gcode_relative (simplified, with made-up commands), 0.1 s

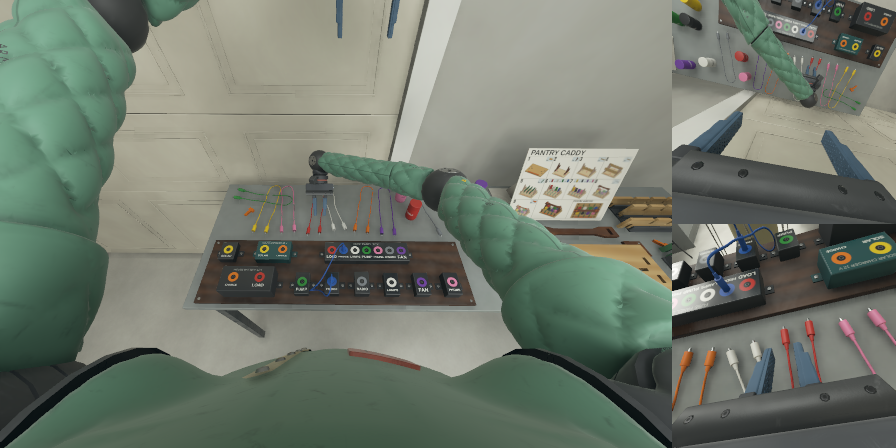R 733 69 62, -71 0 -71, 0 100 0, 27. L 841 -68 634, 0 0 -100, 0 100 0, 110. Base. Head 0 54. Camera 142 1 817, 58 0 -82, 0 -100 0

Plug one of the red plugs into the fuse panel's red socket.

T1 G91 G1 X-6.8 Y0.2 Z-6.3 A0.0 B0.0 C-0.3 S27.4
T2 G91 G1 X0.0 Y0.3 Z0.0
